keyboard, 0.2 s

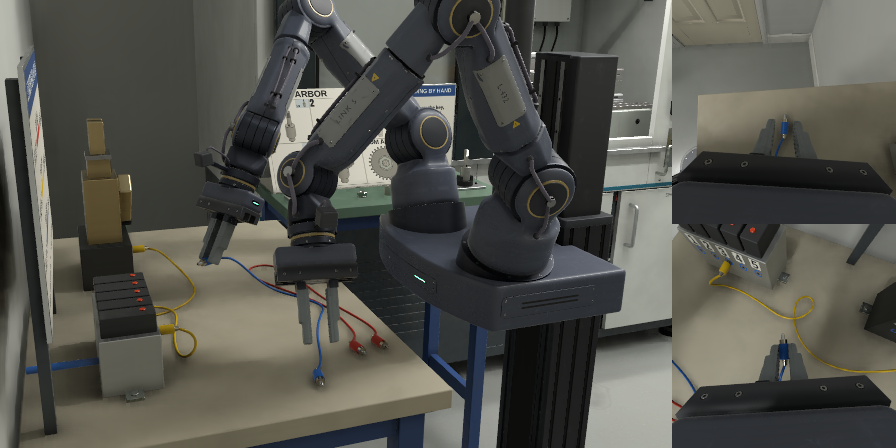R -209 405 1182, -32 86 -39, -77 0 64, 12. L -16 425 913, 10 87 -49, -98 0 -19, 25. Base. Camera 1344, 0 28 96, 100 -1 0

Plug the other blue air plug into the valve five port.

R> a2 w4 e1 x12 L> f4
